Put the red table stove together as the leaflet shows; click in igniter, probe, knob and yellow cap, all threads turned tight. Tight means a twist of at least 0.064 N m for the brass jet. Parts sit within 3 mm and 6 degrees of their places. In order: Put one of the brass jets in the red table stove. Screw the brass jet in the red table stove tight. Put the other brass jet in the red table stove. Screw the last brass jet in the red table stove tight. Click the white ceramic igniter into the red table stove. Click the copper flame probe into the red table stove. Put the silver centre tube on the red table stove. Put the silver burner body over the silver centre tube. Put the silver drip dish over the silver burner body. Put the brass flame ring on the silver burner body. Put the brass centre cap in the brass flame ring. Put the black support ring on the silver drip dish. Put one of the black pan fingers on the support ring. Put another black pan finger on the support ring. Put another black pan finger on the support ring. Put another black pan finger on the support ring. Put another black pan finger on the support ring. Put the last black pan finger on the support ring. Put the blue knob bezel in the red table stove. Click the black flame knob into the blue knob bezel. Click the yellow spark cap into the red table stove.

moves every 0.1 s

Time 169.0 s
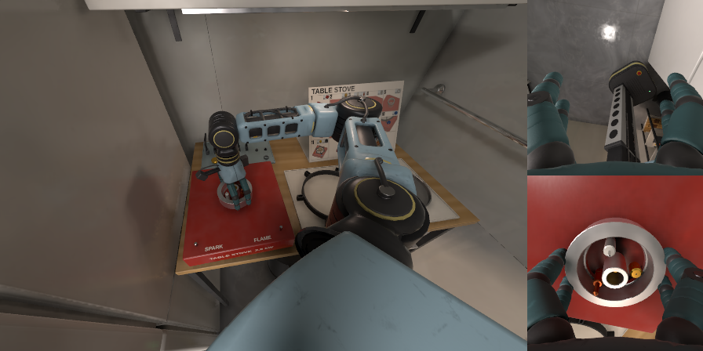C547 R479607340500600500449500586101t519441631i519559631m481560631r481441632e556550347 L407560163499600492472508596112t519566631i519434631m481434631r481566631e466531125 E450547

Rt500493500i500506500m500506500r500495500
Rt500493500i500507500m500506500r500494500
Rt500496500i500504500m500503500r500496499
Ri500501500
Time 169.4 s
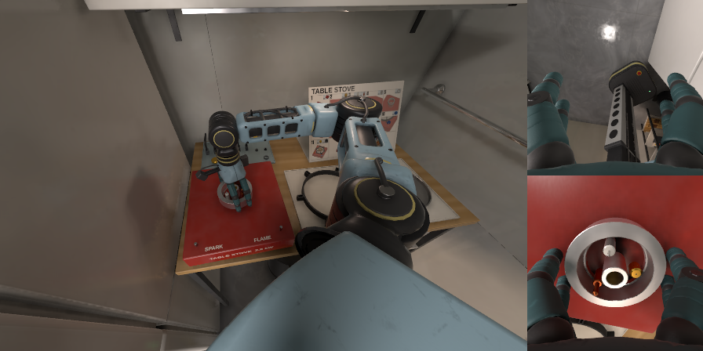C547 R479607340500600500449500586111t519434631i519566631m481566631r481435631e556550347 L407560163499600492472508596112t519566631i519434631m481434631r481566631e466531125 E450547

Rt500501500
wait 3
R501485499
R503472500501499500500
R515468503501498500500
